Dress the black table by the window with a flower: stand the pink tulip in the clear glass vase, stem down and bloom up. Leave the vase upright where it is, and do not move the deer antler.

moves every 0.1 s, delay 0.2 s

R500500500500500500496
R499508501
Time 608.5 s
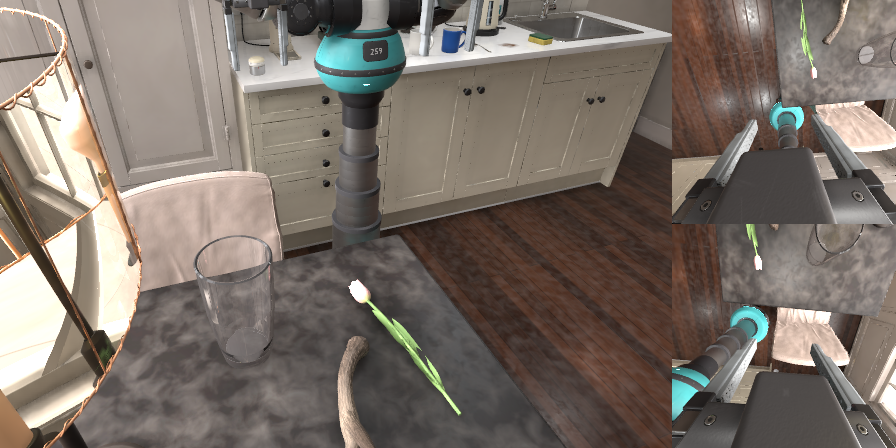C536 R465572475500600499406500466080e416530517 L551561466500600501406500466080e589515519

R497521502499499499496
R497533501498497499500e489534496
R501541498497497499500e491531498
R507545496497496498496e494523500
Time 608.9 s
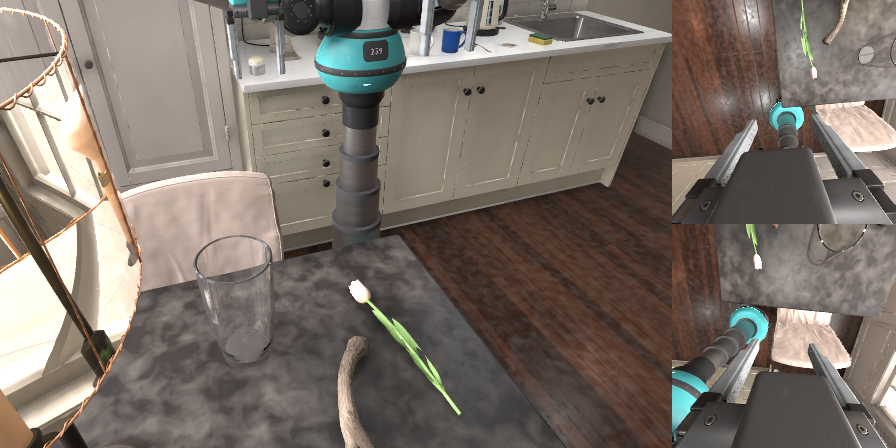C536 R465580476501600498407500464072e412539516 L551561466500600501406500466080e589515519

R514547493496495498500
R519548490496495498496e501531484
R523545487496495498500e506556473
R525541484496495497496e514566472
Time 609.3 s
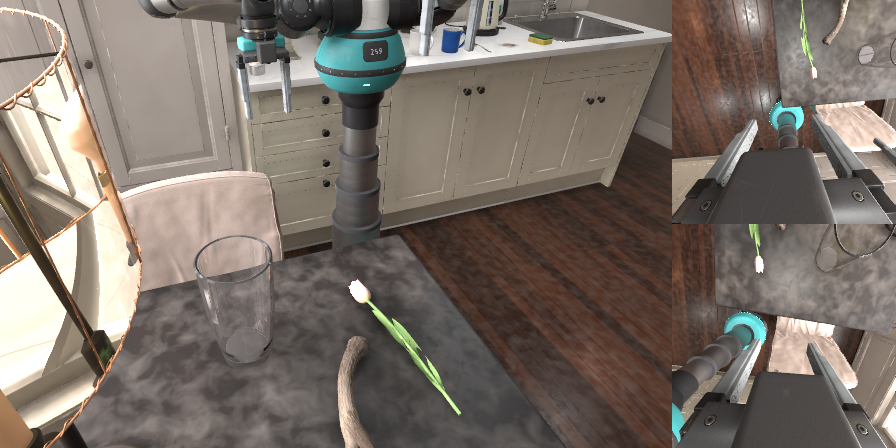C536 R470600473504600492409501458064e411551512 L551561466500600501406500466080e589515519

R529539482496495497500e520561475
R532539481495494498496e524552478
R534539479495494498500
R534538478495495498496
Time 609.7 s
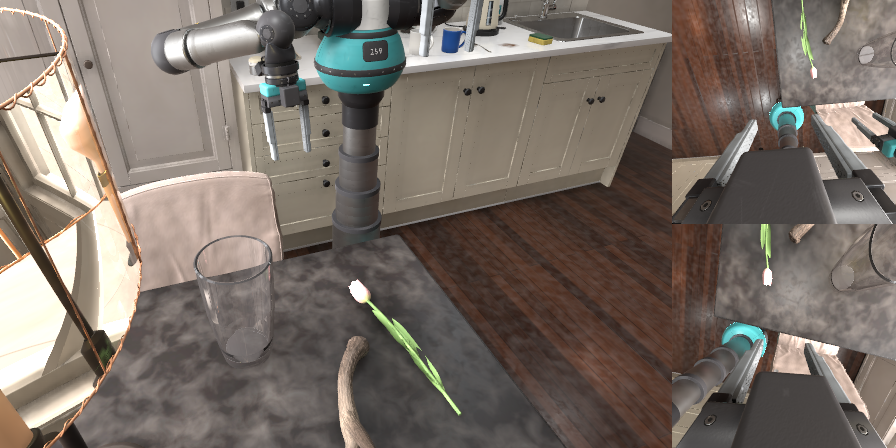C536 R481616466509599488413502452056e416572504 L551561466500600501406500466080e589515519

R534537477495495498500
R535537477496495497496
R534538476496495497500
R532538475495495497496
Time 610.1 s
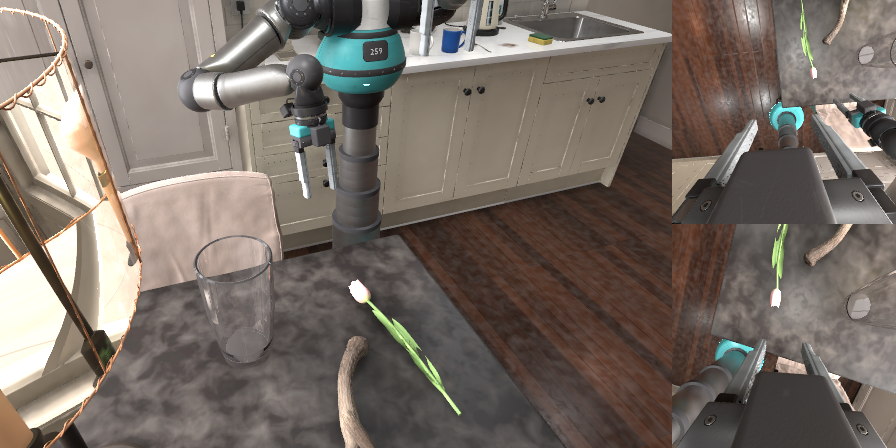C536 R497632456513598482417501444048e428590496 L551561466500600501406500466080e589515519

R530539474495495497500
R529540474495495497496
R526542474496496498500
R521543475496496498500e522510495
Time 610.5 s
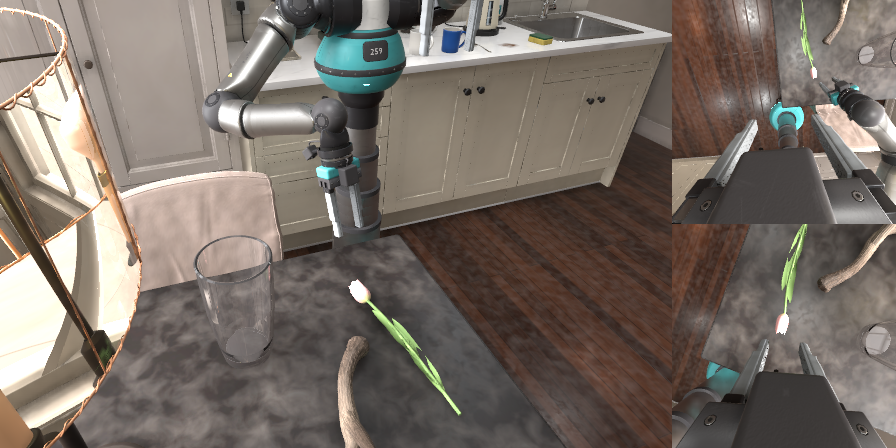C536 R513651444520595477422501437040e444603492 L551561466500600501406500466080e589515519

R513539478497497498500e514501493
R506532482e510499494
R501522488e506499496
R499514494e502499498
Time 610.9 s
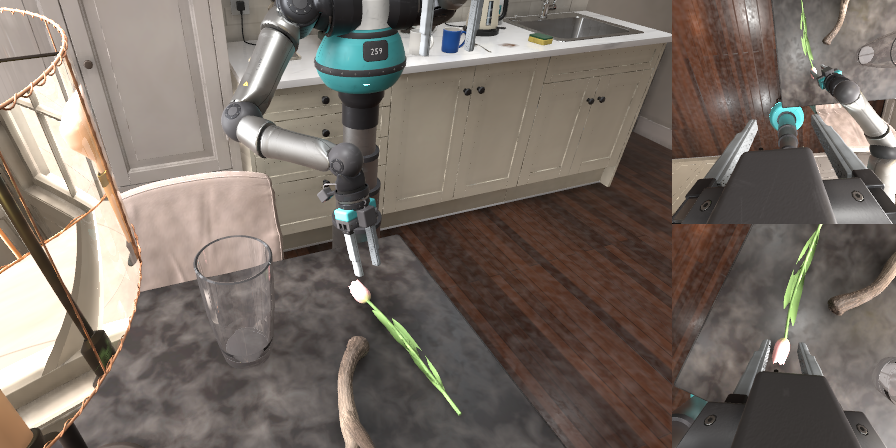C536 R521668435522594475426500433040e452605489 L551561466500600501406500466080e589515519

R498507496e499497498
Re498496498
hold
hold
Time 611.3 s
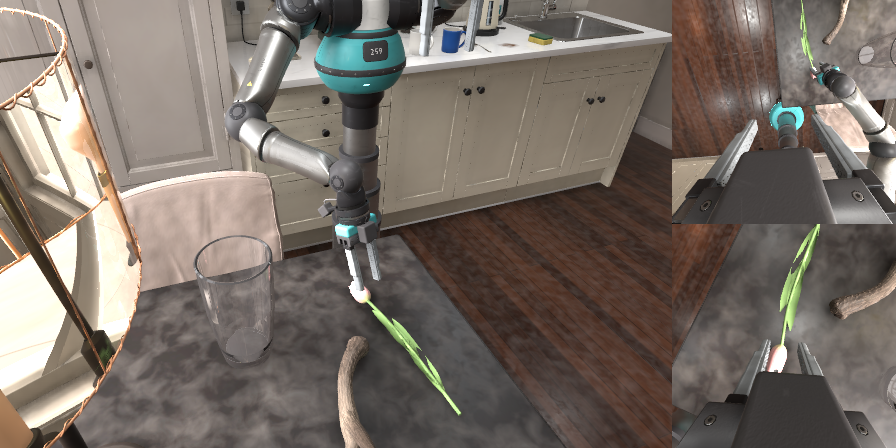C536 R521672433522594475426500433040e453604488 L551561466500600501406500466080e589515519

hold
R503509498499503500500
R505519496499505500500
R506525495500506500500
R505526495500506500500e516506499
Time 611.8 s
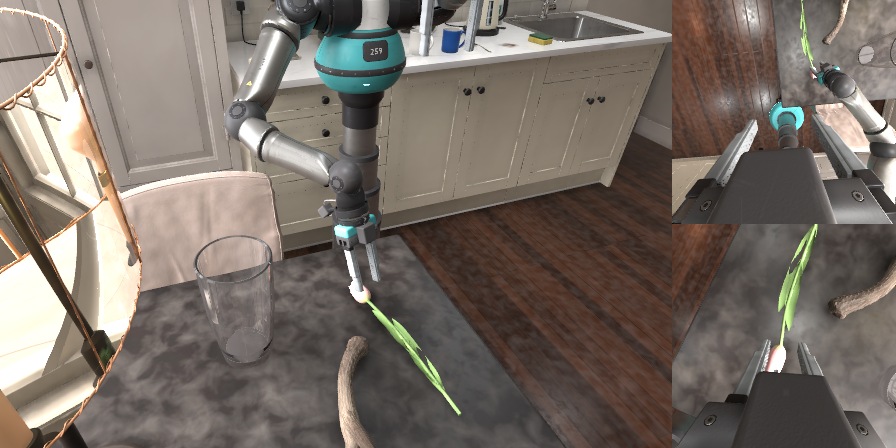C536 R521674433522594474424500435040e455606488 L551561466500600501406500466080e589515519

R504524496500504500500e514502497
R503519496e511501498
R502513498
R501508499
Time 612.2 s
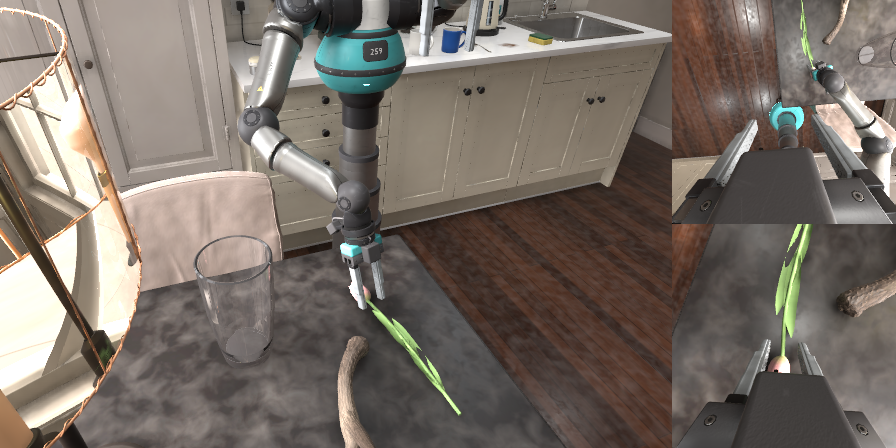C536 R524685431520594473419500441040e461607488 L551561466500600501406500466080e589515519

R500504500
hold
hold
R499500500500500500467
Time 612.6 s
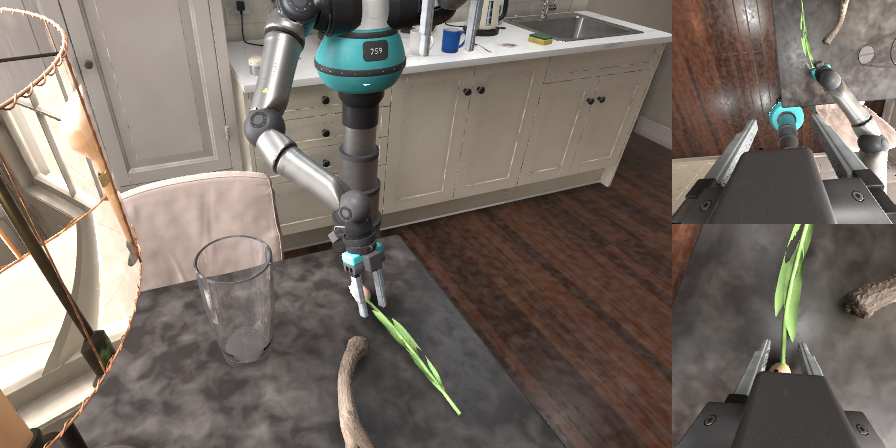C536 R524688430520594473419500441040e463608488 L551561466500600501406500466080e589515519

hold
hold
hold
hold
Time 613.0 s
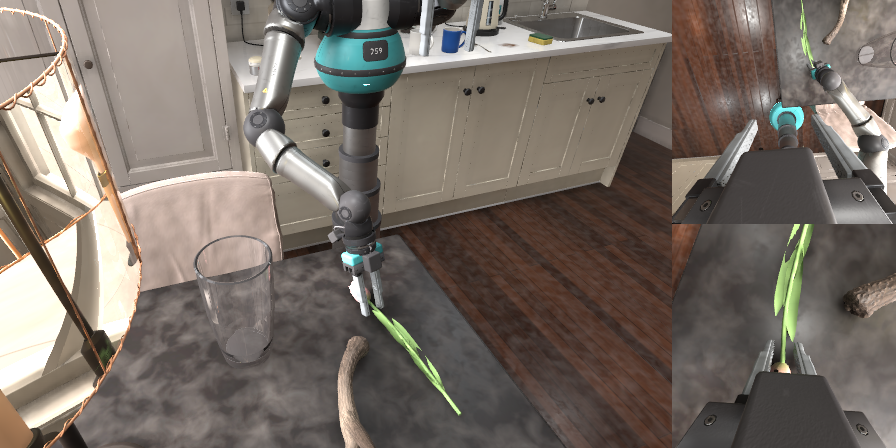C536 R524688430520594473420500441019e463608488 L551561466500600501406500466080e589515519

hold
R500500500500500500497
hold
hold
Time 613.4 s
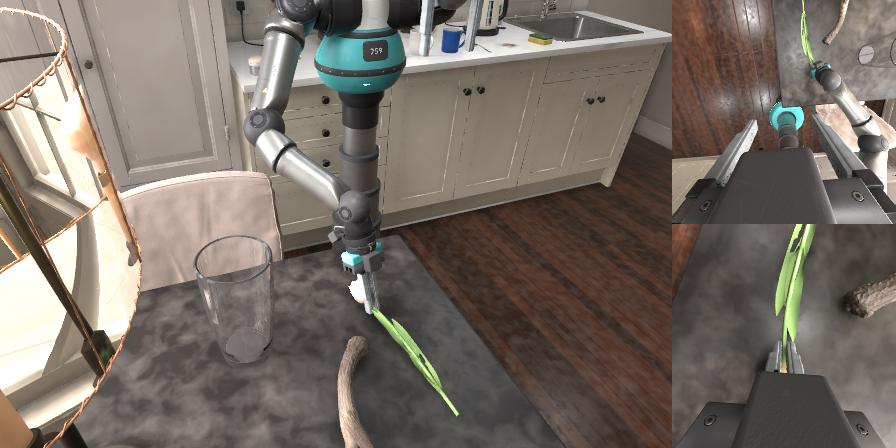C536 R524688430520594473420500441006e463608488 L551561466500600501406500466080e589515519

R500500500500500500507
hold
hold
hold
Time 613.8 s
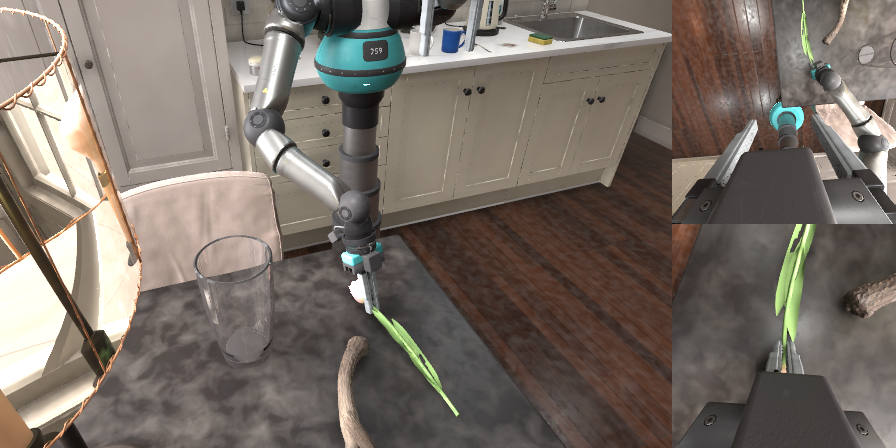C536 R524688430520594473420500441006e463608488 L551561466500600501406500466080e589515519

hold
R500490500
R500477500
R501465499500501500500
R501457500502502498500
R501450501505505495500
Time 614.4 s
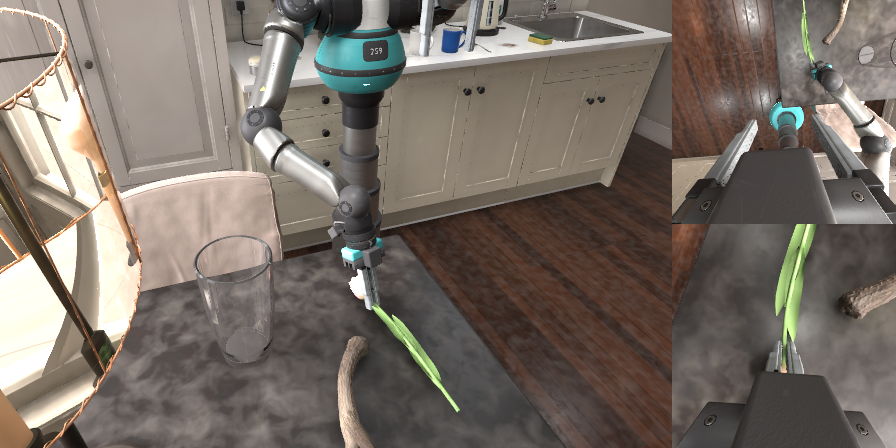C536 R524681431520594472419500441006e459605486 L551561466500600501406500466080e589515519

R500446501508509493500
R499445501510511491500e488485494
R499445500511512490500
R497447500511512490500
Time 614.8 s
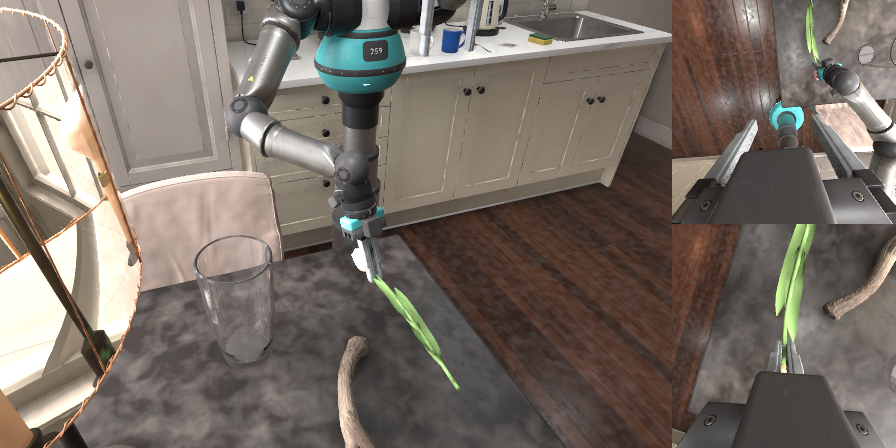C536 R524659431525594477414511450006e452598484 L551561466500600501406500466080e589515519

R497447499510512490500
R496450500510513489500
R494452499511513489500
R493454498511512490500
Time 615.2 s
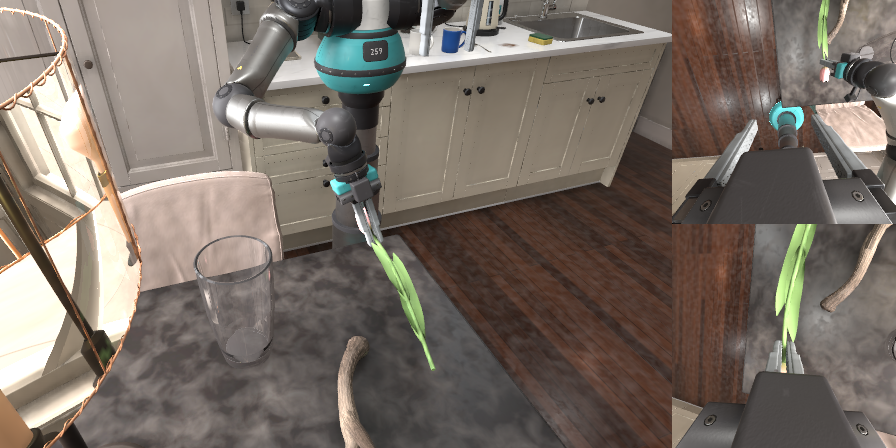C536 R522636431536592486410531470006e448591482 L551561466500600501406500466080e589515519

R492455498511512490500
R491458498510512490500
R490459497510512490500
R489460497510512490500
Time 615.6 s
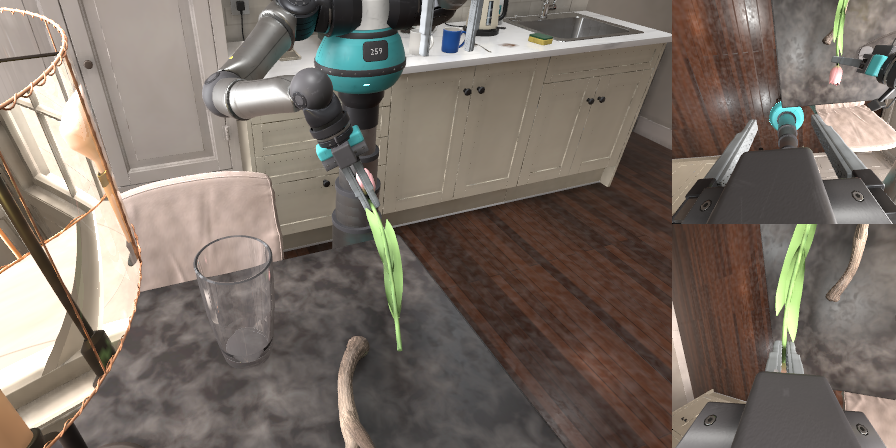C536 R518616430548587493413548493006e444584481 L551561466500600501406500466080e589515519

R489461496510513490500
R488463496510513490500
R486464496511512490500
R485465496511512490500
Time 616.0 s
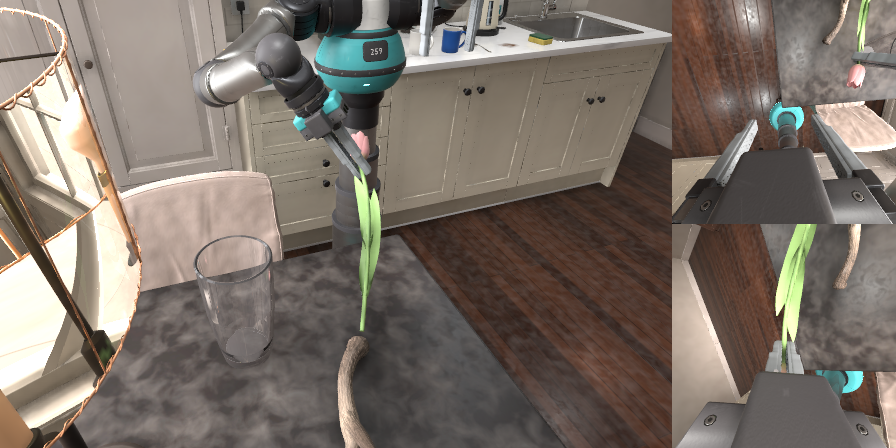C536 R513599429560580495422560518006e441579481 L551561466500600501406500466080e589515519

R485466494510512490500e495494502
R484468494510512490500
R483470494510512490500
R481471494510513490500
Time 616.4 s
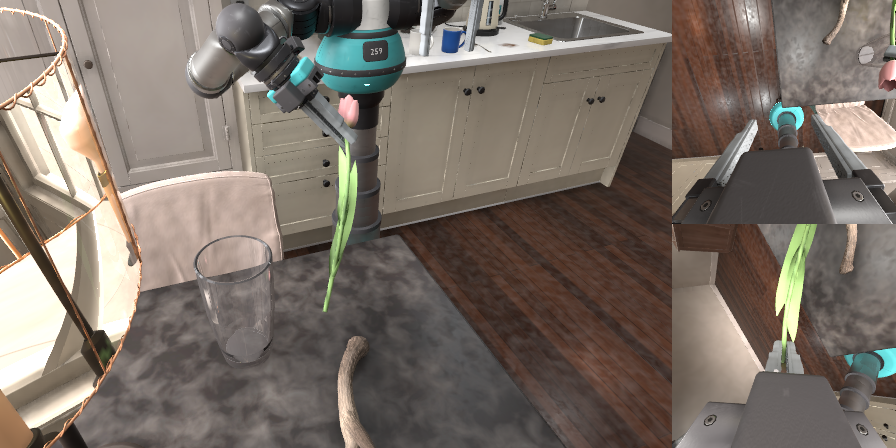C536 R507583427571570496437566541006e438576481 L551561466500600501406500466080e589515519

R480472494510513490500
R479473493510512490500
R479475493510512490500
R478477492510512490500
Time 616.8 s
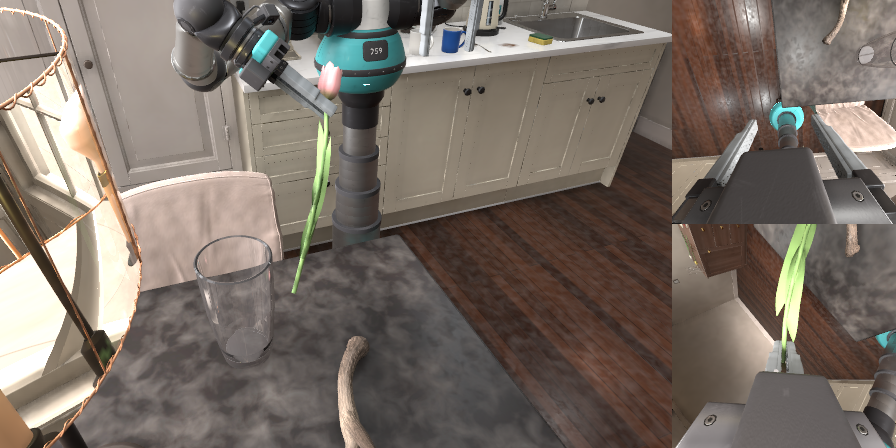C536 R498571424580560491457566562006e434573483 L551561466500600501406500466080e589515519

R477478492510513490500
R476479492510513490500
R475481491510512490500
R474482491510512490500
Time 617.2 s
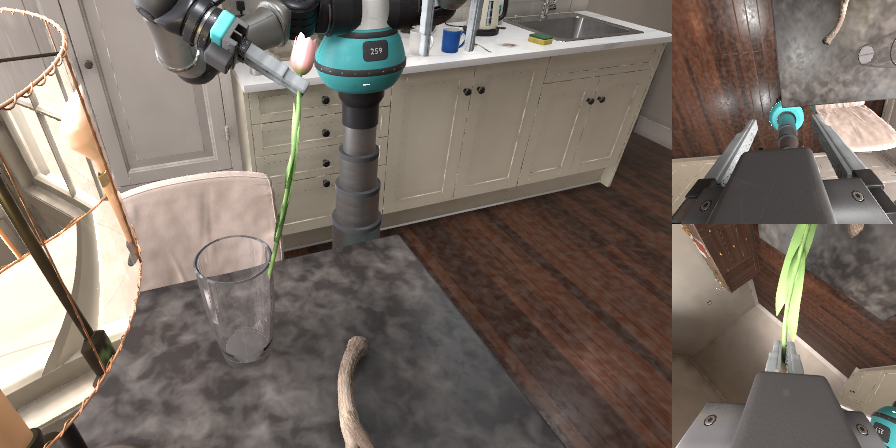C536 R488561421586549484480560578006e431570486 L551561466500600501406500466080e589515519

R473484491510513490500
R472486491510513490500
R471489490510512490500
R470491490510512490500
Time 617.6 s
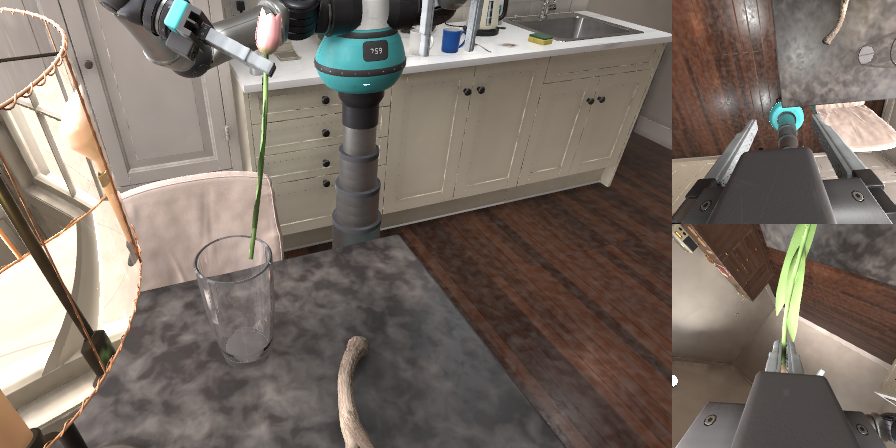C536 R477553417588539474505548587006e427568489 L551561466500600501406500466080e589515519

R471493490510512491500
R475496492508510492500
R481498494506508494500
R489500495504505497500
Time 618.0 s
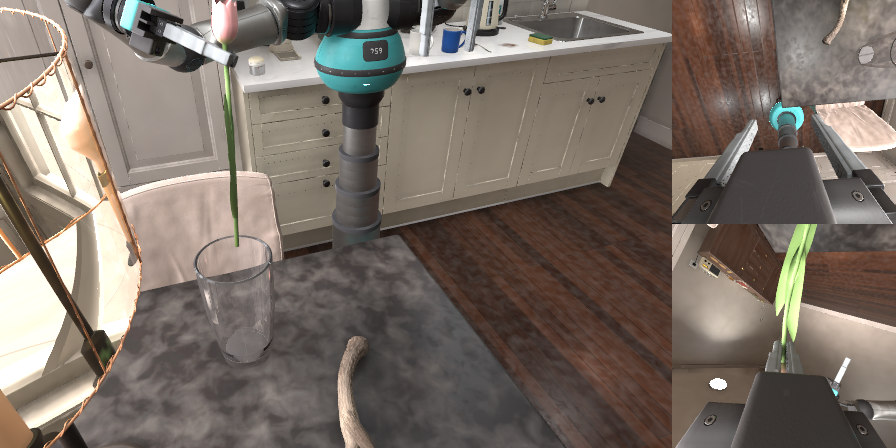C536 R464550413588530464526532591006e424566491 L551561466500600501406500466080e589515519

R494500497502503498500
hold
hold
hold
